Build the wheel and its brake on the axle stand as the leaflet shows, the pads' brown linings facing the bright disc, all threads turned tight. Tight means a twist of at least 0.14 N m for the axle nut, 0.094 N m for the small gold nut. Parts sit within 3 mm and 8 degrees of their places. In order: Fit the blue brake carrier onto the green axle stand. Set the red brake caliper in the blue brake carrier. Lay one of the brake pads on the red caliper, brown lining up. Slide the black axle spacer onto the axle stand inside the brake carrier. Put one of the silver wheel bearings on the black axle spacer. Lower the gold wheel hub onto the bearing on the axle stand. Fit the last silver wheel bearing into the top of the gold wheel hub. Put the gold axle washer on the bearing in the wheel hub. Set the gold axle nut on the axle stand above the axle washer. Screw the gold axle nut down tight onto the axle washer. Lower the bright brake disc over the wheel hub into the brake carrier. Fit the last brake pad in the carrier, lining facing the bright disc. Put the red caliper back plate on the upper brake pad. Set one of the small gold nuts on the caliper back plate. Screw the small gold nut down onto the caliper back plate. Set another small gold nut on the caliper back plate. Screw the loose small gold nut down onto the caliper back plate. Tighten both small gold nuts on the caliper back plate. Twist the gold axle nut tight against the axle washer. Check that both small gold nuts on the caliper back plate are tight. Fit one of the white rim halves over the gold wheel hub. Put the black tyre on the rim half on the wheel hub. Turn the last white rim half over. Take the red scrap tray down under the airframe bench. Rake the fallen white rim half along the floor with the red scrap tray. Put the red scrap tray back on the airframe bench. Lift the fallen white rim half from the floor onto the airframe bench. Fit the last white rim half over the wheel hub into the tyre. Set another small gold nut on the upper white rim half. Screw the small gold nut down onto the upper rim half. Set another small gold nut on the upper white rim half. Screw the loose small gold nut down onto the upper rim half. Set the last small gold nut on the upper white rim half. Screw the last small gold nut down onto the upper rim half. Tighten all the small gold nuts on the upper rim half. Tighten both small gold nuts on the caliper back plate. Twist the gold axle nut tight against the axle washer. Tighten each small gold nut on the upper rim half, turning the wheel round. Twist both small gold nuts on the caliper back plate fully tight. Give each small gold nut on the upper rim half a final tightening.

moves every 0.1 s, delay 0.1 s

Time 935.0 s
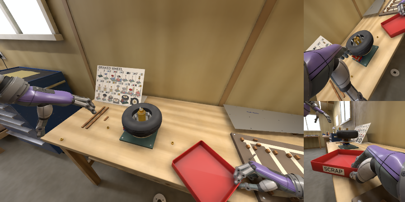C535 R583612286430571492453463580000t516540623i523554626m505550624r490541557e596590208 L435557311500600500429500430096t515526615i522382616m504381617r488380613e382554248 E500534

R500495503500516500500
R499496506500519500500
R499497508500520501500
R500498514501520501500
R500498520501519500500
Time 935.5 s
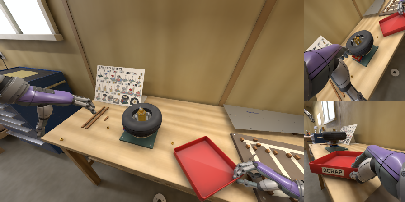C535 R583610289431571510475463590000t515540623i523554626m505551624r490542556e589593200 L435557311500600500429500430096t515526615i522382616m504381617r488380613e382554248 E500534

R500498525500518500500
R501498529500517500500
R502498531501516500500
R501499531501515500500
R501499529500513500500t503533482r500501499
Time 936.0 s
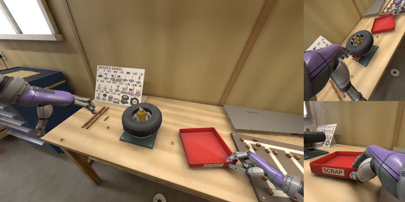C535 R584609303437571531504463593000t515540623i523554626m505550624r490542556e583597201 L435557311500600500429500430096t515526615i522382616m504381617r488380613e382554248 E500534

R501499526501512500500
R501499516
R500500505501503500500
hold
hold
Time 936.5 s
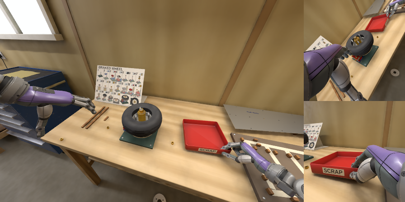C535 R585609314443571541519463591000t515540623i523554626m505550624r490543555e580599205 L435557311500600500429500430096t515526615i522382616m504381617r488380613e382554248 E500534

hold
hold
R495499512
R490499524500501501500
R487499531500502500500
R487500532501503500500
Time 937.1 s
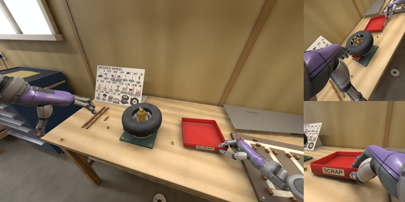C535 R583609318443571542520463591000t515540623i523554626m505550624r490543555e580600209 L435557311500600500429500430096t515526615i522382616m504381617r488380613e382554248 E500534

R487500532e492506528
R486499532501502500500e491506530
R487499531500502500500
R487499532500503500500t502533482i496478489m499486491
R487499531
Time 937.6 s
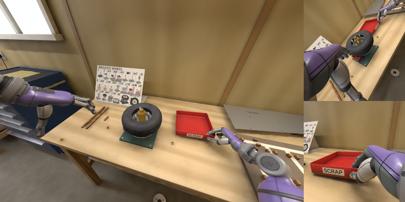C535 R576609335445571544523463590000t515540623i523554626m505550624r490543555e578603224 L435557311500600500429500430096t515526615i522382616m504381617r488380613e382554248 E500534

R487500531501502500500
R486500531501502500500
R486500529
R485499528
R484500526500501500500
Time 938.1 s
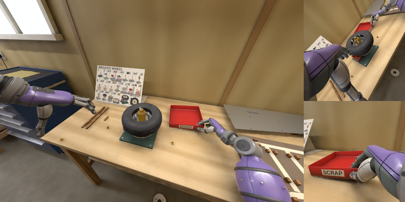C535 R569609351446571545526463589000t515541623i523554626m507551624r490543555e573603238 L435557311500600500429500430096t515526615i522382616m504381617r488380613e382553248 E500534

R483501525
R482501523
R482501522
R482501521501500500500e497494517
R482501521e498493516
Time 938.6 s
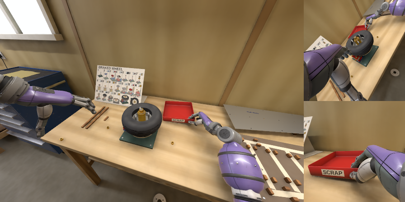C535 R560610364446571546527463589000t515541623i523554626m507551624r490543555e568601250 L435557311500600500429500430096t515526615i522382616m504381617r488380613e382553248 E500534

R483501521e495493518
R482502520e495493518
R484503518e500493515
R490505512
R496508505
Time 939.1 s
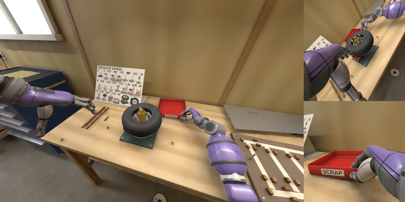C535 R551611375446571546526463589000t515541623i523554626m507551625r490543555e567597258 L435558311500600500429500430096t515526615i522382616m504381617r488380613e382554248 E500534

Rt502532483
hold
R500500500500499499500
hold
hold
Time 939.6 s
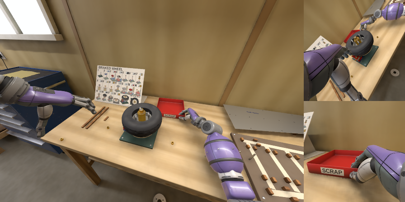C535 R550613377446571546526463589000t515541623i523554626m507551625r490543555e567597259 L435558311500600500429500430096t515526615i522382616m504381617r488380613e382554248 E500534

R500500500500500500500t501525488i497484493m498488493
Rt500509497i499494498m499496498
Rt500499500i500501500m501500500
Rt500499500i499501500m501501500
Rt500499499i499501499m500502499
Rt499498499i499502499m500502499
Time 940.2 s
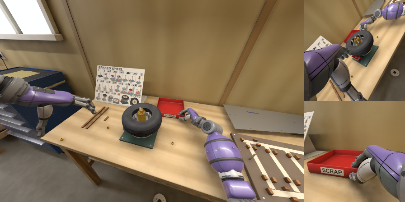C535 R550613377446571545526463589001t516538624i523556626m508553625r490543555e567597260 L435558311500600500429500430096t515526615i522382616m504381617r488380613e382554248 E500534

Rt499494500i500506500m500507500r500499502
Rt499487501i500512500m500512500r500499505
Rt500487501i501513500m499514500r500497506
Ri501508500r500498506
Rm499505501r500499505
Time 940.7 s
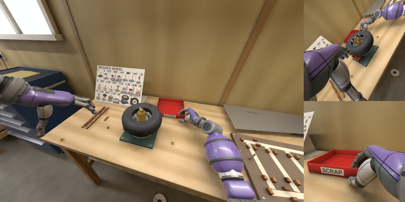C535 R550613377446571545526463589028t515525624i523569625m507567625r490541561e567597260 L435558311500600500429500430096t515526615i522382616m504381617r488380613e382554248 E500534

Rr500500504
hold
hold
R500489500
R500477500
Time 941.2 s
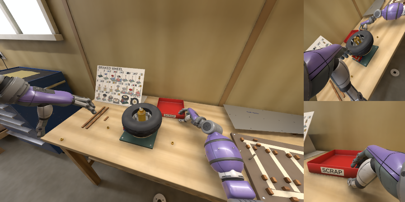C535 R550613377446571545525463589032t515523624i524570626m506570626r490540566e567597260 L435558311500600500429500430096t515526615i522382616m504381617r488380613e382554248 E500534

R500470499
R501470497500499499500
R504468489499495496500
R507468479498491492500
R508471470497488489500
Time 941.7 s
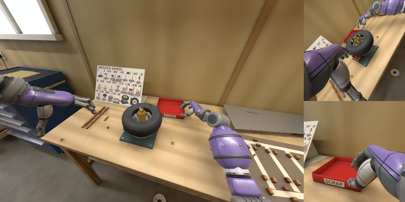C535 R551597373447574542520462590032t515523624i524570626m506570626r490540566e569595261 L435558311500600500429500430096t515526615i522382616m504381617r488380613e382554248 E500534

R508475466497487488500
R509476464497485488500
R509477464496485488500
R509477465496485487500
R509476464497485487500
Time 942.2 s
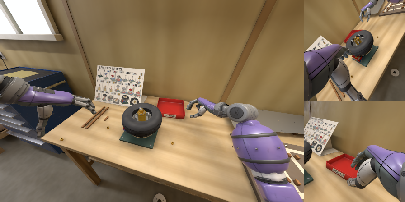C535 R556585355457586527491466594032t515523624i524570626m506570626r490540566e585591257 L435558311500600500429500430096t515526615i522382616m504381617r488380613e382554248 E500534

R509476464497485487500e526482498
R509477464496485488500
R509477465496485488500
R509476464496485487500
R509476465496486487500
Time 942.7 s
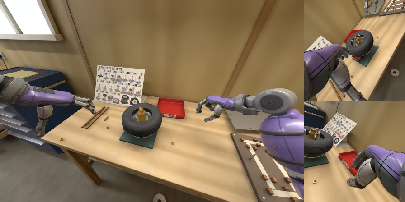C535 R561573336473595513460477589032t515523624i524570626m506570626r490540566e599581255 L435557311500600500429500430096t515526615i522382616m504381617r488380613e382554248 E500534

R509476464496486488500
R508477465496486488500
R508477465497485488500e521472498
R508479468497486489500e525465493
R507482472497489491500e525463489
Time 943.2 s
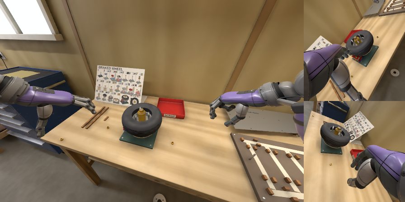C535 R566561317493600503436494577032t515523624i524570626m506570626r490540566e610568254 L435557311500600500429500430096t515526615i522382616m504381617r488380613e382553248 E500534

R504489484498494495500e515475492
R501496494499497498500
hold
hold
hold
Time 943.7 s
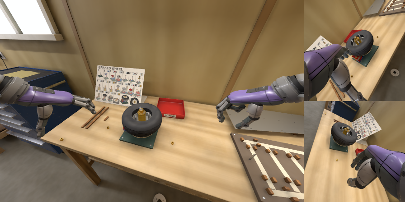C535 R567557311500600500430500571032t515523624i524570626m506570626r490540566e617558251 L435557311500600500429500430096t515526615i522382616m504381617r488380613e382554248 E500534

B498501504
B496502512
B493503521
B491503529
B488504538
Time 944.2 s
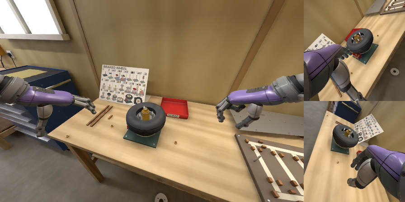C535 R567558311500600500430500571032t515523624i524570626m506570626r490540566e617558250 L435557311500600500429500430096t515526615i522382616m504381617r488380613e383554250 E500534

B485506546
B483507553
B481507560
B479508566
B477508572
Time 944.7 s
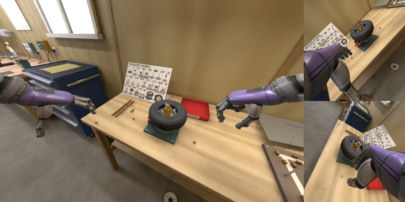C535 R567557311500600500430500571032t515523624i524570626m506570626r490540566e618558249 L435557311500600500429500430096t515526615i522382616m504381617r488380613e384554252 E500534

B475509577
B474509580
B473510583
B473509585
B473509585
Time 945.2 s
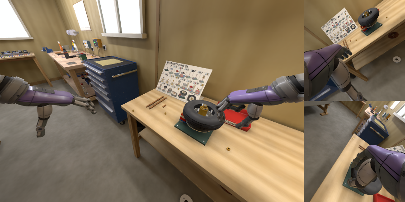C535 R567557311500600500430500571032t515523624i524570626m506570626r490540566e619558249 L435557311500600500429500430096t515526615i522382616m504381617r488380613e384554253 E500534

B472509585
B472510585
B473510584
B474509581
B475508576
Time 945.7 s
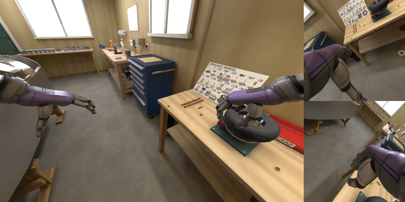C535 R567557311500600500430500571032t515523624i524570626m506570626r490540566e619558249 L435557311500600500429500430096t515526615i522382616m504381617r488380613e384554253 E500534

B476508574
B478508570
B480508563
B483507555
B484506549
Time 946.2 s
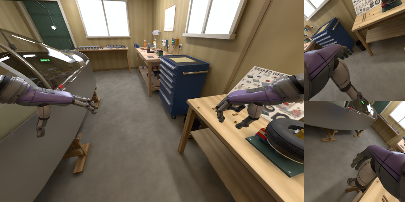C535 R567557311500600500430500571032t515523624i524570626m506570626r490540566e618558250 L435557311500600500429500430096t515526615i522382616m504381617r488380613e384554251 E500534

B487505542
B490504533
B493503524
B495502515
B498501506
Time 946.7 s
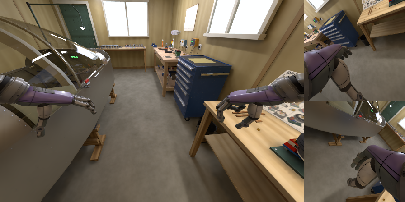C535 R567557311500600500430500571032t515523624i524570626m506570626r490540566e617558251 L435557311500600500429500430096t515526615i522382616m504381617r488380613e383554249 E500534

hold
hold
hold
hold
hold
